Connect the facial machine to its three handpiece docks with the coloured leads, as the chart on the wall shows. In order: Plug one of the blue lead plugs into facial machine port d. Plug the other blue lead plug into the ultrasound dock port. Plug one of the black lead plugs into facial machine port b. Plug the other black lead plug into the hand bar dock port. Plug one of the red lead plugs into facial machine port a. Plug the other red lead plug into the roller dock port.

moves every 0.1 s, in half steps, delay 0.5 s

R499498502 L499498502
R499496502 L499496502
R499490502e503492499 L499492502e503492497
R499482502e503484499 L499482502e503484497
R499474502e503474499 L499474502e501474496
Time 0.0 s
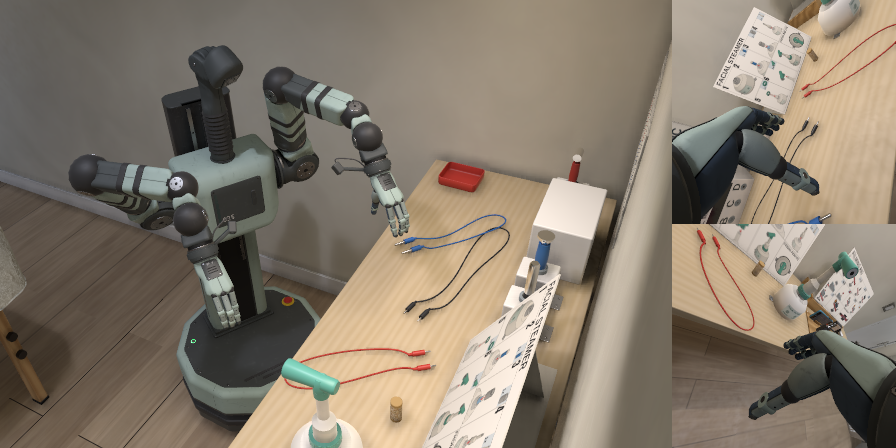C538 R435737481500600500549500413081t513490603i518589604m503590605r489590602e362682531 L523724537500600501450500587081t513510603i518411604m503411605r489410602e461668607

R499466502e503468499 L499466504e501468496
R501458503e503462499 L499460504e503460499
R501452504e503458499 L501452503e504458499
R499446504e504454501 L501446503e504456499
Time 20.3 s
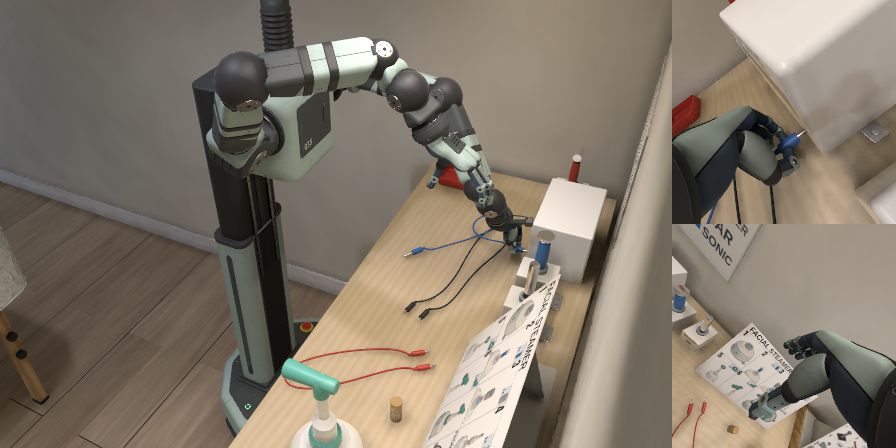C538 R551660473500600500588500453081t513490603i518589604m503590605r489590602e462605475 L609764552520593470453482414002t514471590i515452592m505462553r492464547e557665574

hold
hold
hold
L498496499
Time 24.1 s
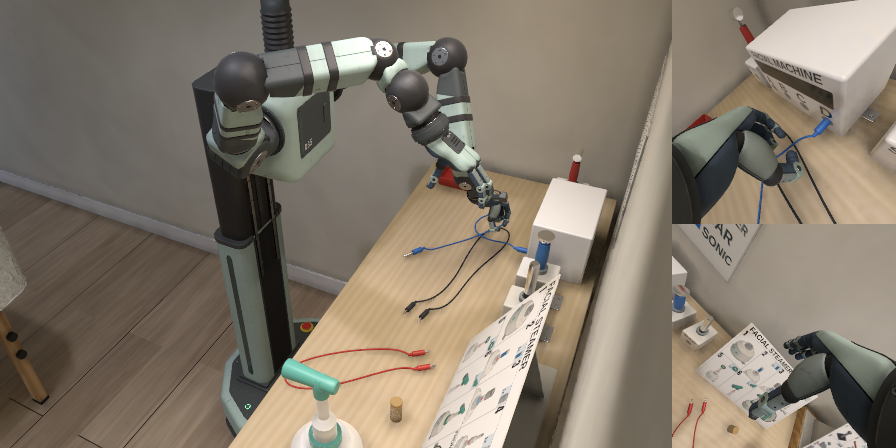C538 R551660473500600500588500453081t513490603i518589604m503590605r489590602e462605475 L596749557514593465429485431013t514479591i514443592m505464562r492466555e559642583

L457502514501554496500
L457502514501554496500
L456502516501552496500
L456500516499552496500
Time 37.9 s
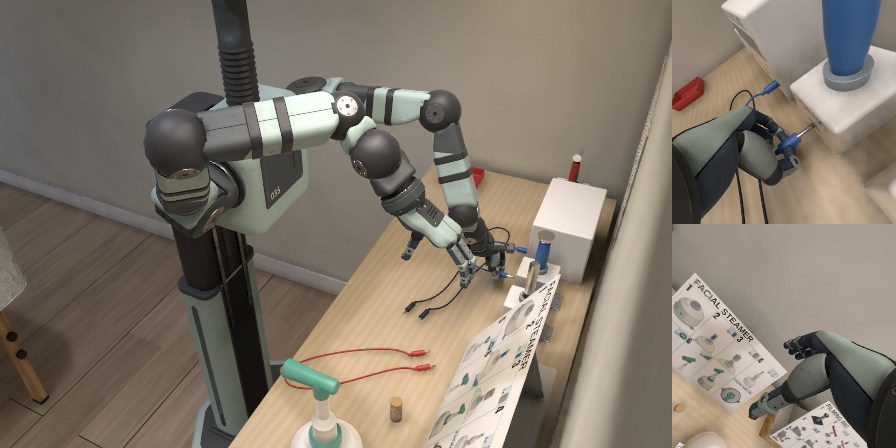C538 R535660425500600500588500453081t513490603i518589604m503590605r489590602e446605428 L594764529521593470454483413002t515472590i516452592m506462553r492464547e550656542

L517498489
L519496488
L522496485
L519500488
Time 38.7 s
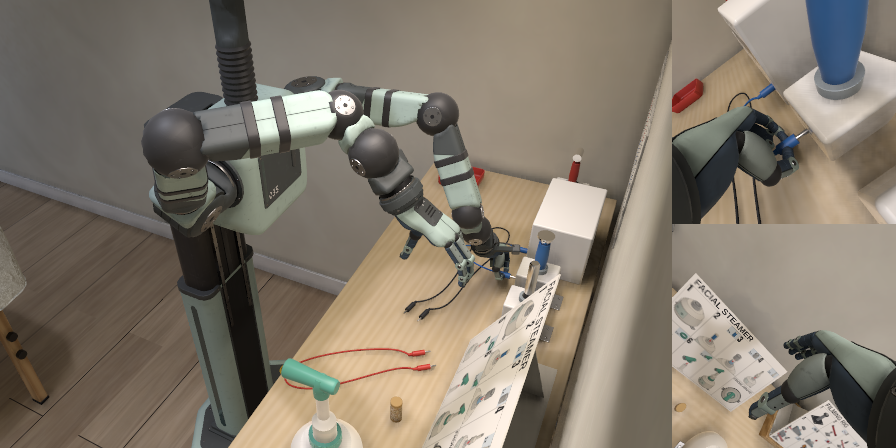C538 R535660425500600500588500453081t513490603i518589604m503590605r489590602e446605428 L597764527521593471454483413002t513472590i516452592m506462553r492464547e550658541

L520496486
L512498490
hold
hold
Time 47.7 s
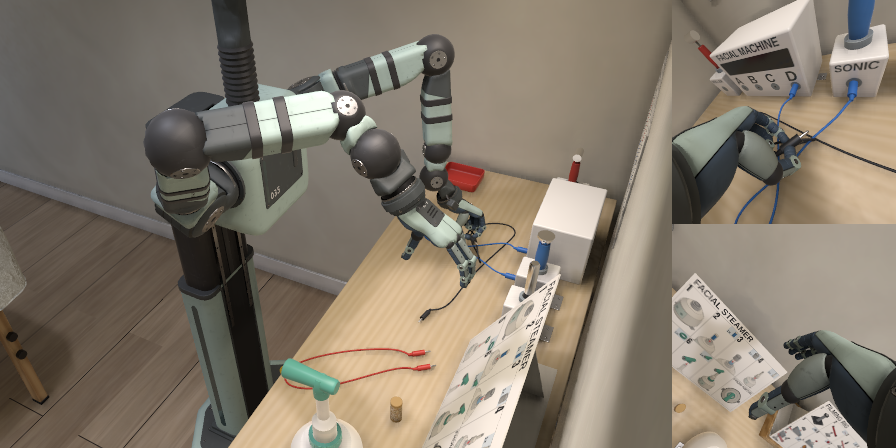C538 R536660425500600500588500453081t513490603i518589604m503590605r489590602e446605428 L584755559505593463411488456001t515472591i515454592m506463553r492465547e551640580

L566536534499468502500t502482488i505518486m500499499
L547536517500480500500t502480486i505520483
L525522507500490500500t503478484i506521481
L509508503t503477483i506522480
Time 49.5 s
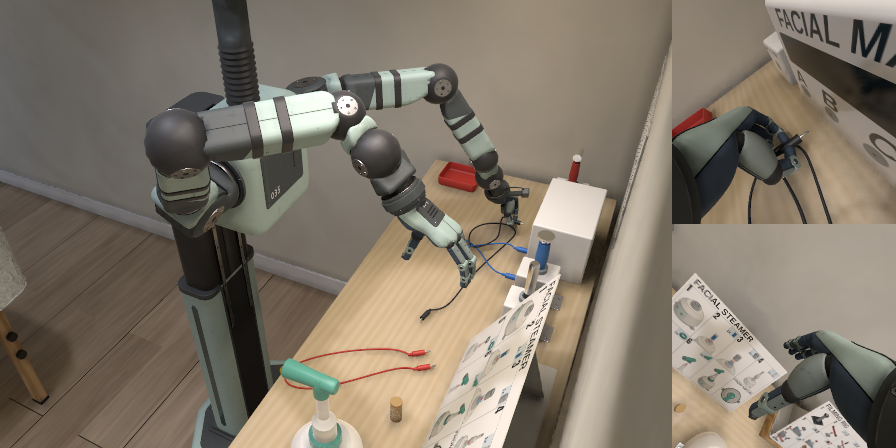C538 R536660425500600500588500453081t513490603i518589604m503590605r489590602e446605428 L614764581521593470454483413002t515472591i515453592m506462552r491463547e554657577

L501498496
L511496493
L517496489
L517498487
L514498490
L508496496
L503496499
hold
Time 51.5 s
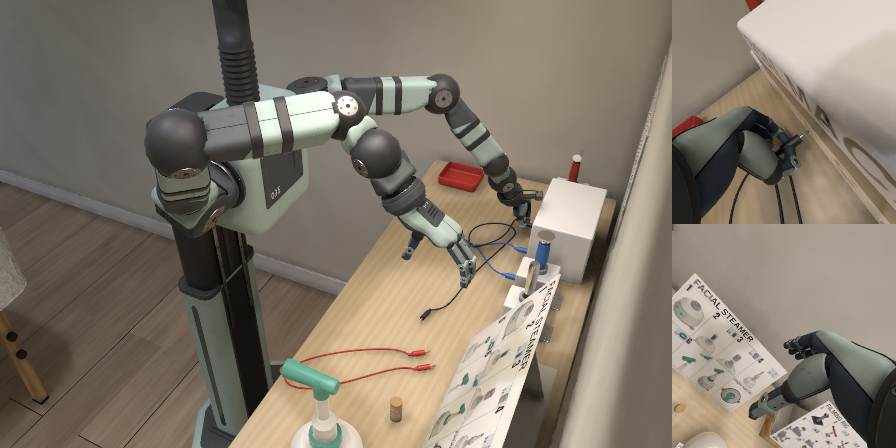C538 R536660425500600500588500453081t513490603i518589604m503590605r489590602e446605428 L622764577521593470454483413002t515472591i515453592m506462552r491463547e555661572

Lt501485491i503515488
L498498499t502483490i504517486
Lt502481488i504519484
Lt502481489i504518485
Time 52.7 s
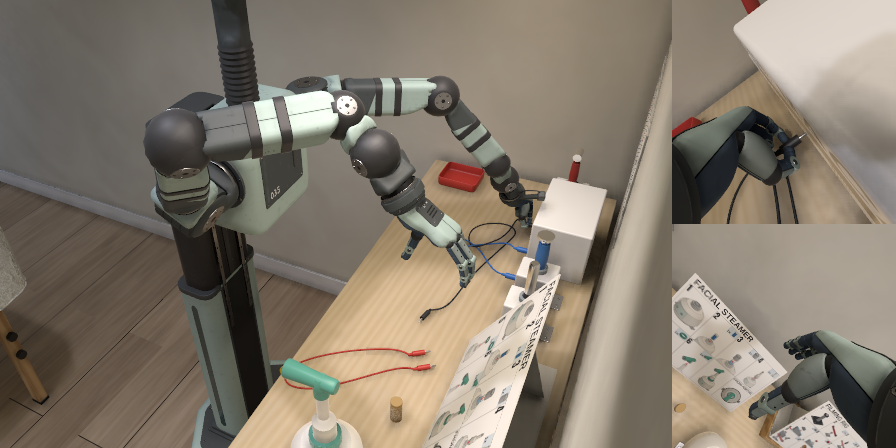C538 R535660425500600500588500453081t513490603i518589604m503590605r489590602e446605428 L623764577521593470454483413002t514472591i515453592m506462552r491463547e555662572

Lt505477485
L512494483
hold
hold
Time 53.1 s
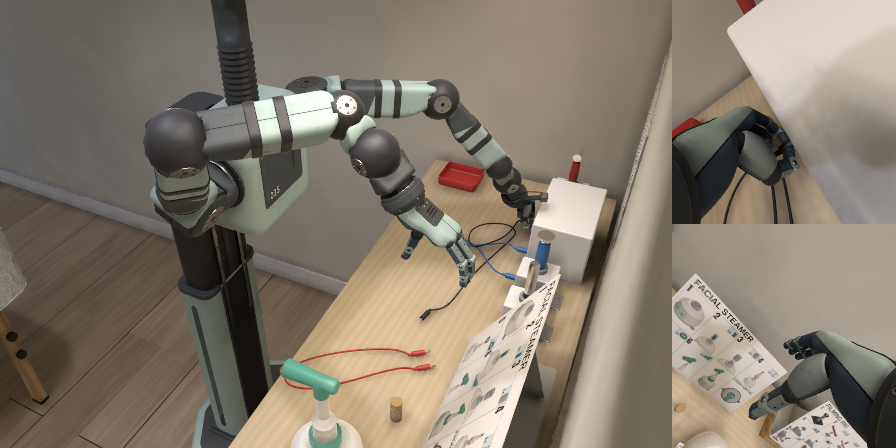C538 R535660425500600500588500453081t513490603i518589604m503590605r489590602e446605428 L624764576521593471455483412001t513471590i515453592m506462552r491463547e555664570

hold
L507494486
L510496484
hold
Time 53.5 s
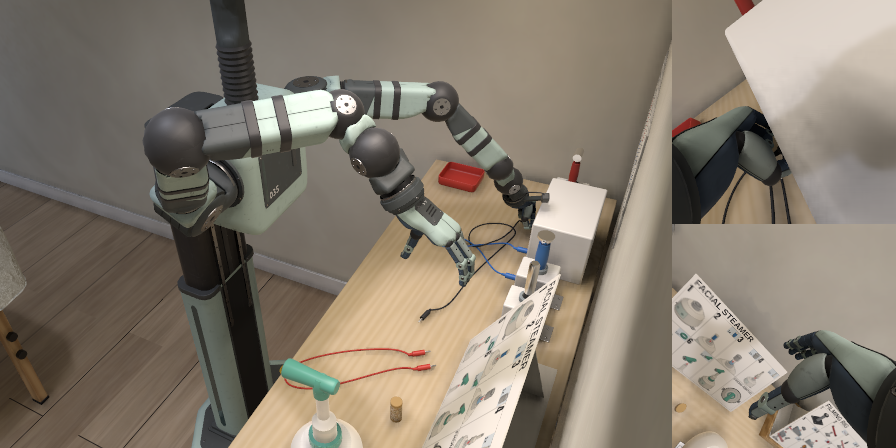C538 R535660425500600500588500453081t513490603i518589604m503590605r489590602e447605428 L625764575521593471455483412001t513471590i515453592m506462552r491463547e555665569

hold
hold
L499496496
L491498507
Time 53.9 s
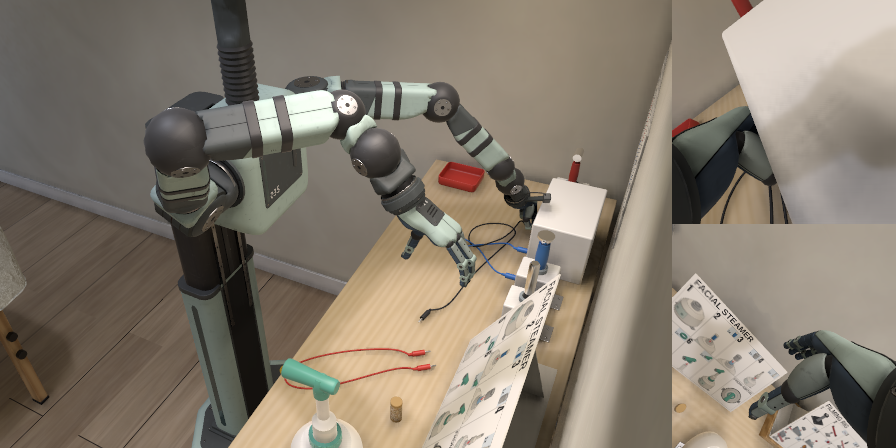C538 R535660425500600500588500453081t513490603i518589604m503590605r489590602e446605428 L625764575521593471455483412001t513471590i515453592m506462552r491463547e555665569

L488498509
hold
hold
L492498504
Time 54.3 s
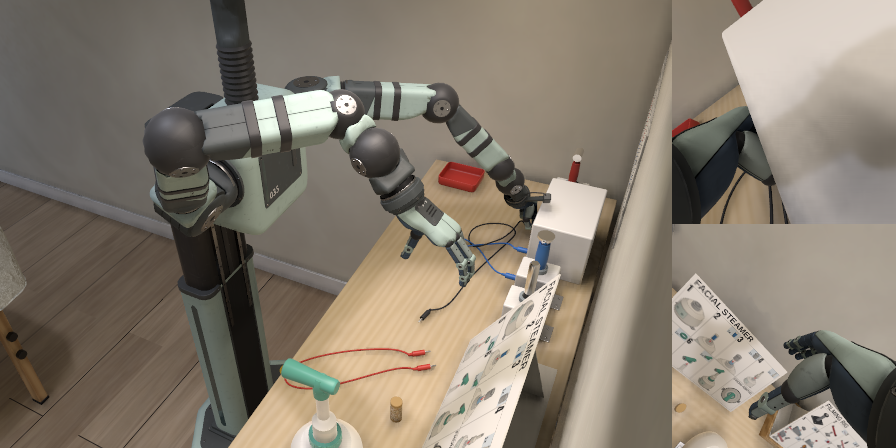C538 R535660425500600500588500453081t513490603i518589604m503590605r489590602e447605428 L625764575521593471455483412001t513471590i515453592m506462552r491463547e555665569

Lt503482490i504518486
L494498504t501493497i502507496
L496496505t499500500i500499500
Lt499501500
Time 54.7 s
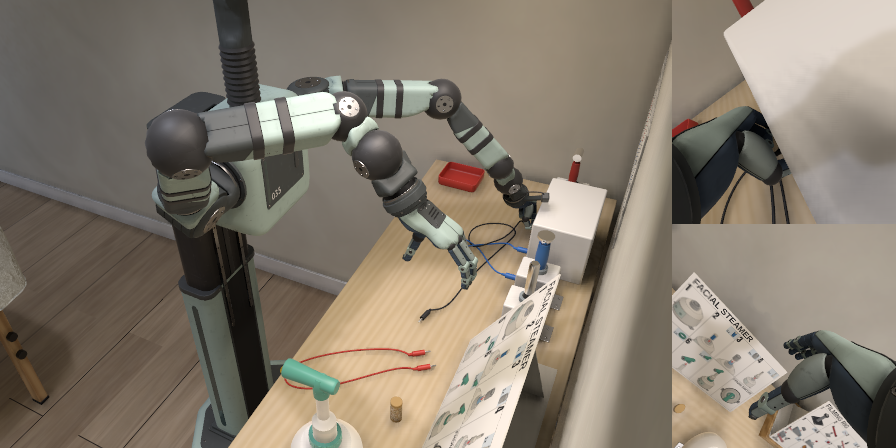C538 R536660425500600500588500453081t513490603i518589604m503590605r489590602e446605428 L625764575521593470454483413001t514471591i515453592m506462552r491463547e555663571

Li499499500
Lt500501499i500499499
L497498501t499503499i499497499
Lt500506500i499492500m500501503r500501502
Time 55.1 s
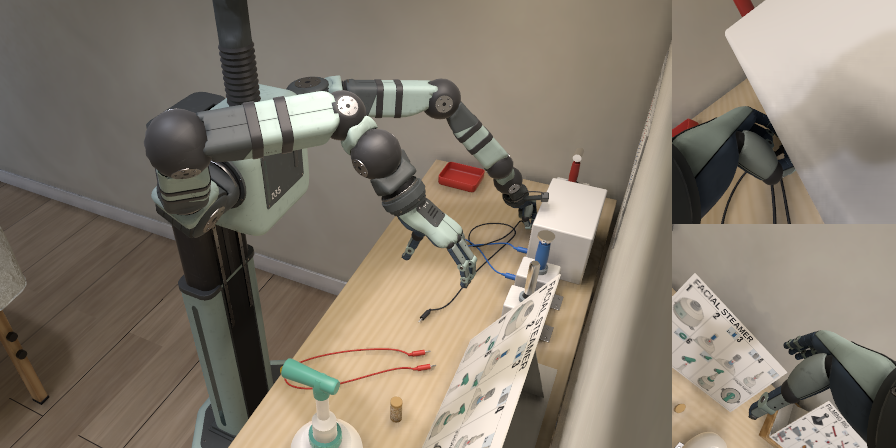C538 R536660425500600500588500453081t513490603i518589604m503590605r489590602e446605428 L625764576521593470454482413002t515472591i517453593m506462552r491463547e555663571

Lt499509500i498491500m500501505r500501504
Lt500505500i499494500r500501504
Lt500501500m500500505r500501505
Lt500497500m499500505
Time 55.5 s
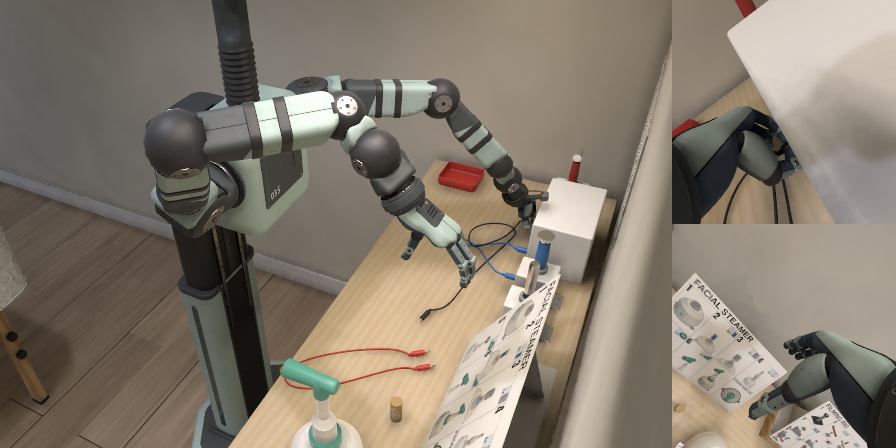C538 R536660425500600500588500453081t513490603i518589604m503590605r489590602e446605428 L625764576521593470454483413005t514474591i516451592m506462552r491463547e555663571

Lr501501504
L490484503m500501503r501501503
L478462509500502500500m500500501
L461442507500506500500m500500501
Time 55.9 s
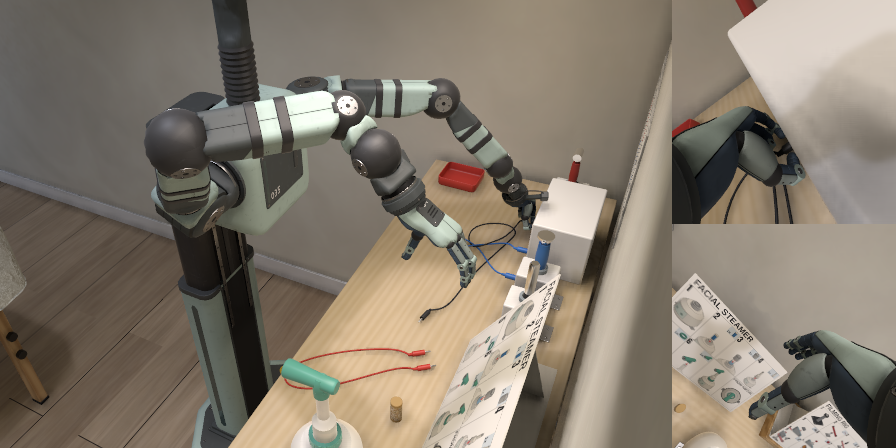C538 R536660425500600500588500453081t513490603i518589604m503590605r489590602e446605428 L625764576521593470454483413016t514481591i514443592m506463557r491465551e555663571

L444432497500512500500
L435442481501522498500
L434464464501536496500
L436486447501548496500
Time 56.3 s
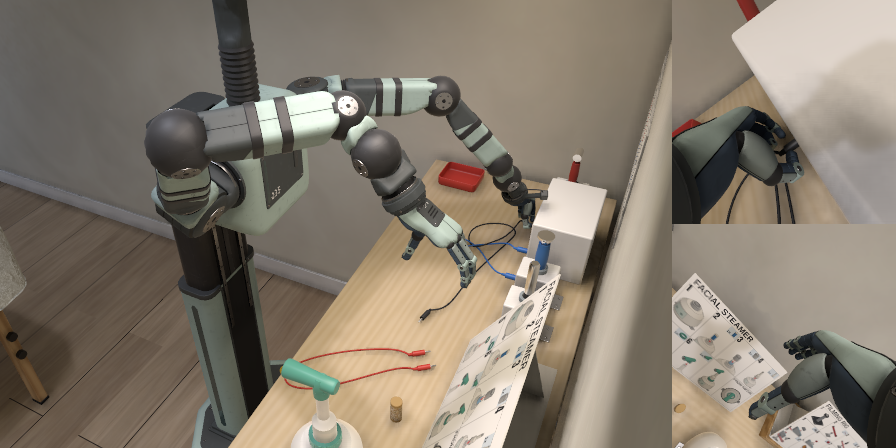C538 R536660425500600500588500453081t513490603i518589604m503590605r489590602e446605428 L623760577521593470454483413013t514479591i514443592m505463562r492466555e555659573

L436496437501552496500
L434500430500552494500
L432500429500552494500
L430500428502552494500
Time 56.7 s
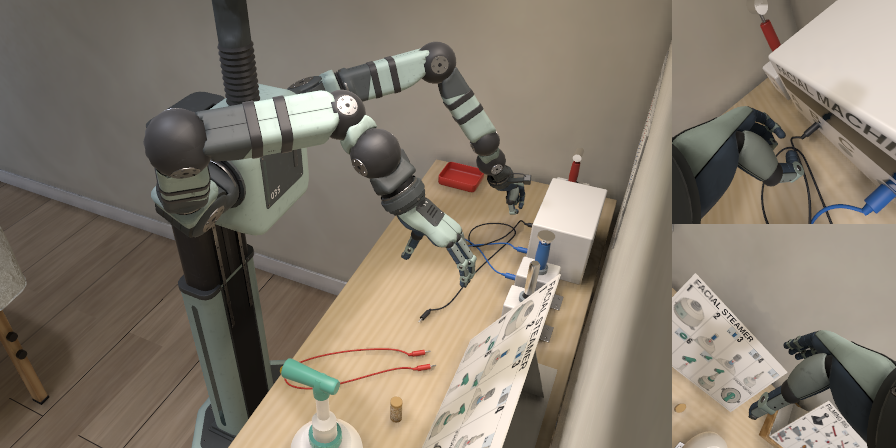C538 R535660425500600500588500453081t513490603i518589604m503590605r489590602e446605428 L611749574518593468440484422013t514478591i514443592m505463562r492466556e551642580

L430500428501552496500
L430500428499552496500
L430500428499552496500
L430502428502550494500
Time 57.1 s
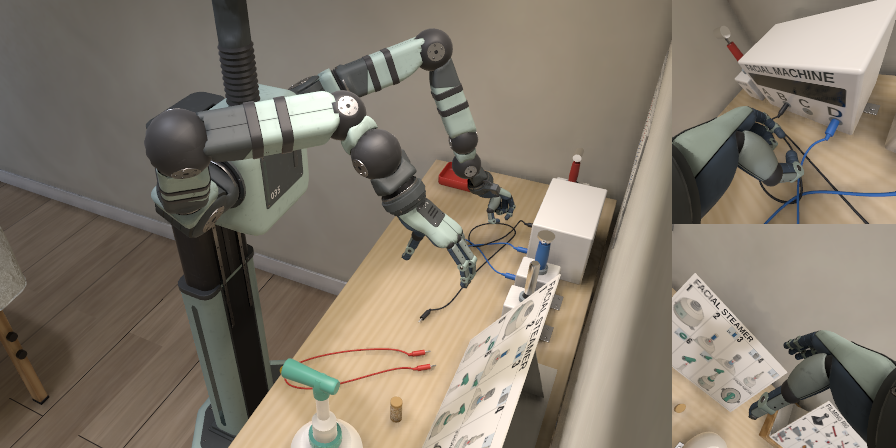C538 R536660425500600500588500453081t513490603i518589604m503590605r489590602e446605428 L597749559508593464414488450013t514478591i514443592m505463562r492466556e550637580

L431502426502552494500
L431502426501552496500
L432500429501552496500
L435502432499552496500
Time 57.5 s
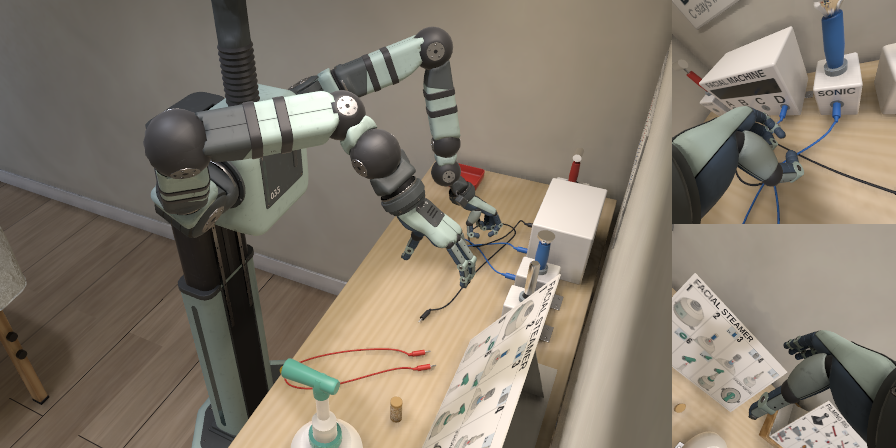C538 R536660425500600500588500453081t513490603i518589604m503590605r489590602e446605428 L582749544498593463401492485013t514478591i514443592m505463562r492466556e550636577

L438506435500552494500
L439520440499548496500
L439538438499542497500
L447548445499532497500
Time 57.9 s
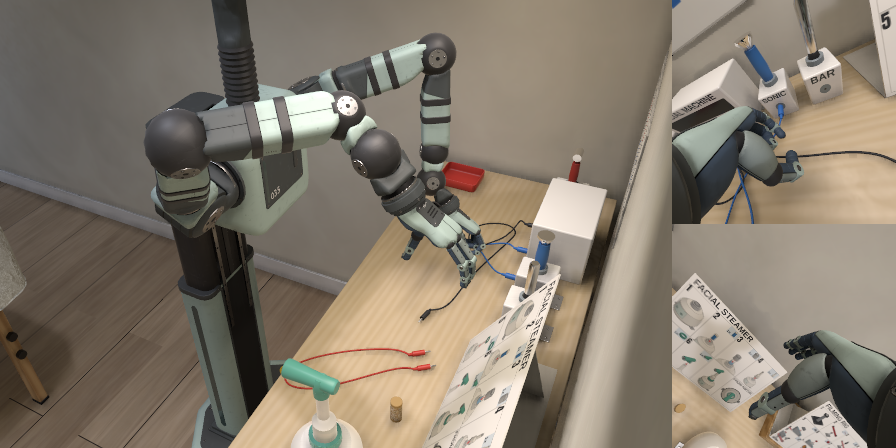C538 R536660425500600500588500453081t513490603i518589604m503590605r489590602e446605428 L567750529488594468403495522013t514478591i514443592m505463562r492466556e551638571

L459546460499524497500
L475534476499516497500
L488518492
L494506498500502500500
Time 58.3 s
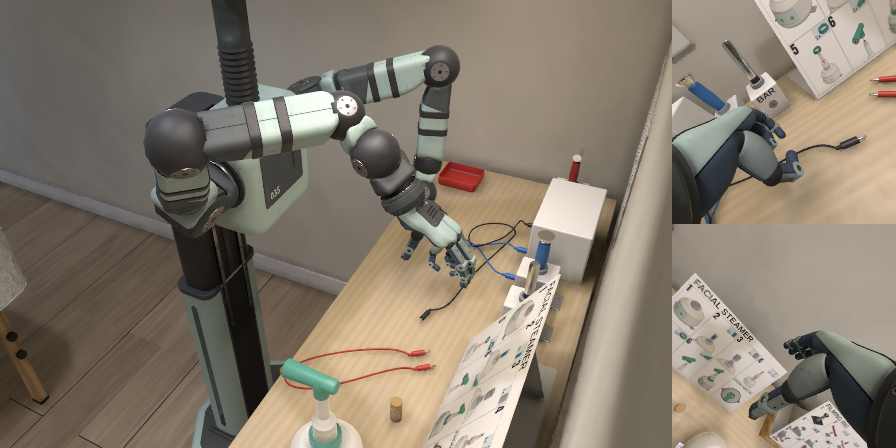C538 R535660425500600500588500453081t513490603i518589604m503590605r489590602e446605428 L554754516481594473416499555013t514478591i514443592m505463562r492466556e553644563

hold
hold
hold
hold
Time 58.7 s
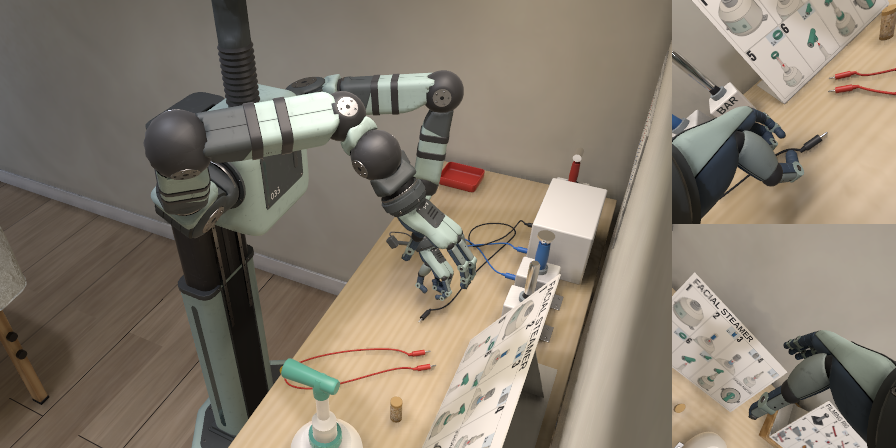C538 R536660425500600500588500453081t513490603i518589604m503590605r489590602e446605428 L548762510479595475424500565013t514478591i514443592m505463562r492466556e554653557

hold
L501500503
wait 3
L491520484
L484540467498498499500
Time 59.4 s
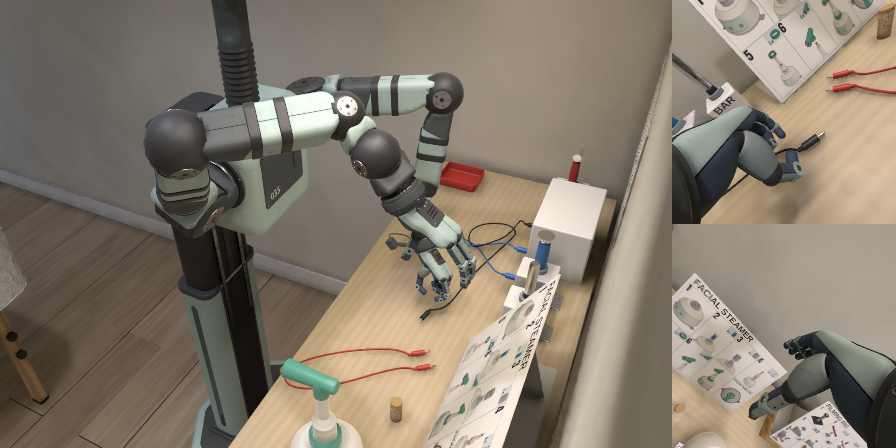C538 R536660425500600500588500453081t513490603i518589604m503590605r489590602e446605428 L548762510479595475424500565013t514478591i514443592m505463562r492466556e554653557

R498500499 L487544472
L492536487
L496524499
L497514501
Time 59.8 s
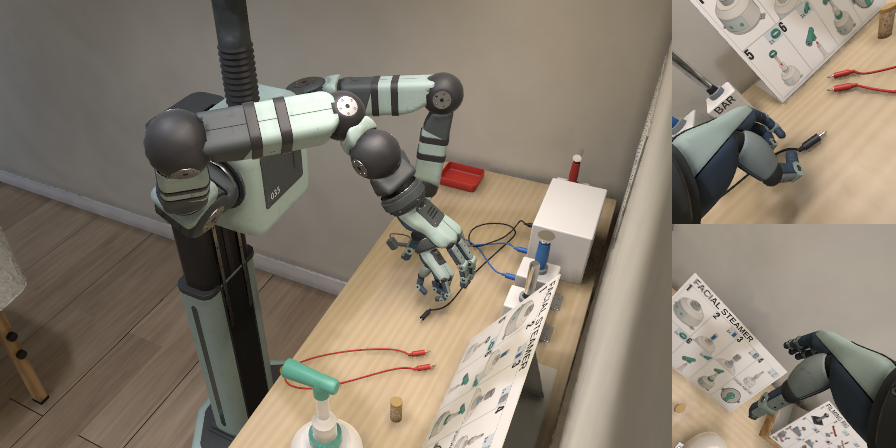C538 R535660425500600500588500453081t513490603i518589604m503590605r489590602e446605428 L548764509479595475424500565013t514478591i514443592m505463562r492466556e554655556

L497506501
L497502501
hold
hold
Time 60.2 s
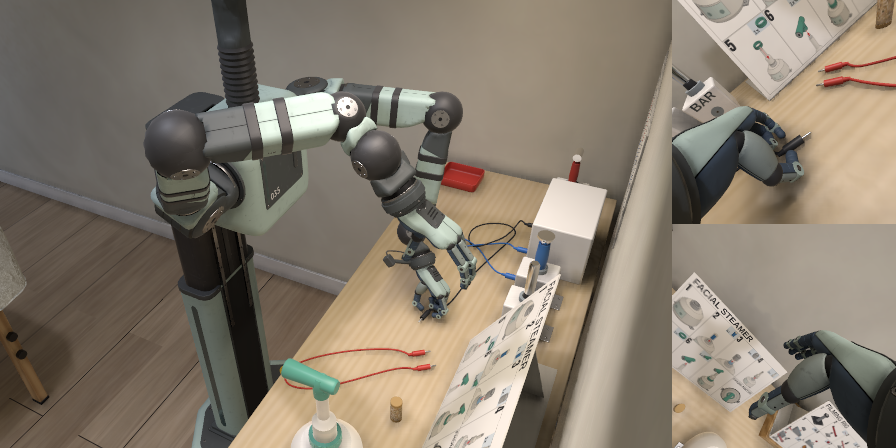C538 R536661424500600500588500453081t513490603i518589604m503590605r489590602e446605428 L546772505479594475423500564013t514478591i514443592m505463562r492466556e553663552

L497498501t501497500i501503500
L497496501t501495500i501505500
L497494501
Lt500497500i500505500
Li500505500
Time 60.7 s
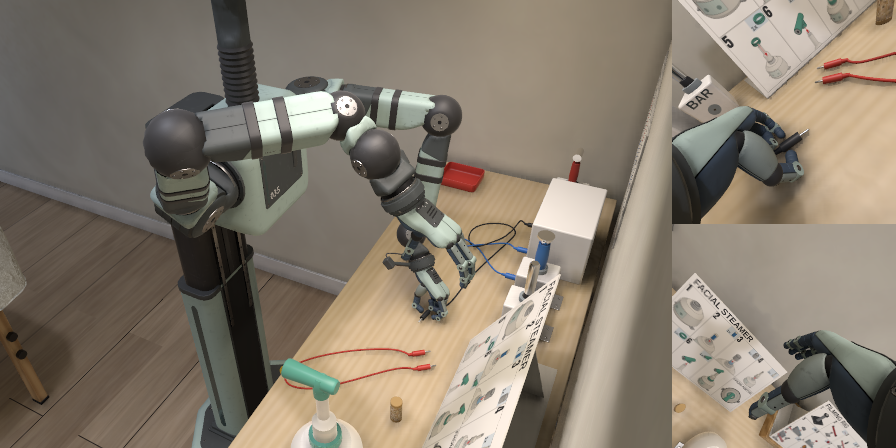C538 R535660425500600500588500453081t513490603i518589604m503590605r489590602e446605428 L546772505479594474423501564013t514478590i514443592m505463562r492466556e553664552

Li500505500
Lt500498500i501505500
Lt500497500i500501500
L499494502t500497498i501504498
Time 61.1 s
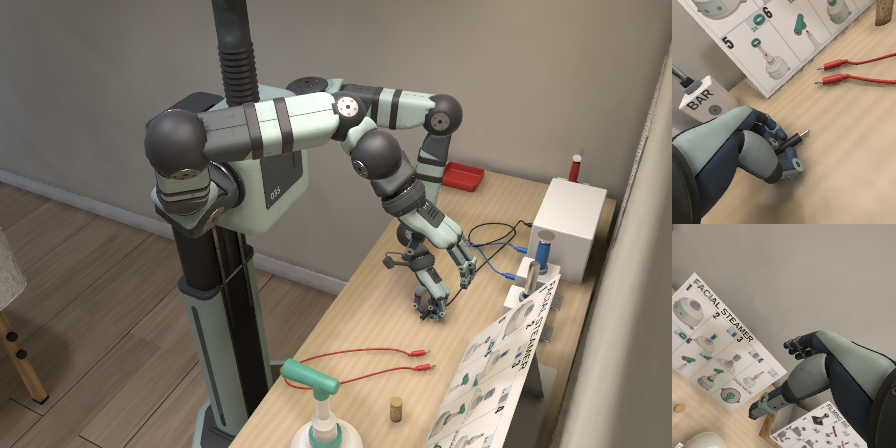C538 R536660425500600500588500453081t513490603i518589604m503590605r489590602e446605428 L546772505479594474423500564006t515474590i515448592m505463562r492466556e553663552

L499488502500498500500t501488493i502512492m500500498r500500498
L497474501502488501500t503480487i505520485m500500497
L499458502501474503500t503478485i504521482r500500497
L508442503501460503500t503477485i504522482m500500497
